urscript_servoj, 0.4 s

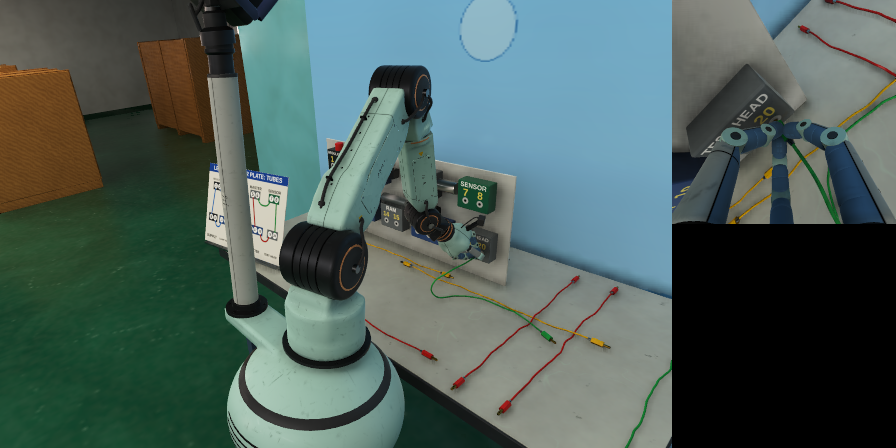R joints -15 41 120 40 -36 139, 577 64 115, 72 -18 -66, -69 -30 -66, 4, tips 0 -9 145, 7 3 142, -13 1 144. Torso joints 318. Base. Camera -413 -542 738, 57 71 -41, 75 -65 -7
servoj([-0.2627, 0.7101, 2.0943, 0.6919, -0.6339, 2.4185])
rq_move(248)
set_thumb([0.000, -0.009, 0.145])
set_index([0.007, 0.003, 0.142])
set_middle([-0.013, 0.001, 0.144])
set_torso([0.318])
set_base([0.000, 0.000, 0.0000])

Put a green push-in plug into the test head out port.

servoj([-0.2678, 0.7091, 2.0897, 0.7136, -0.6330, 2.4078])
rq_move(238)
set_thumb([0.000, -0.013, 0.146])
set_index([0.010, 0.005, 0.143])
set_middle([-0.016, 0.003, 0.145])
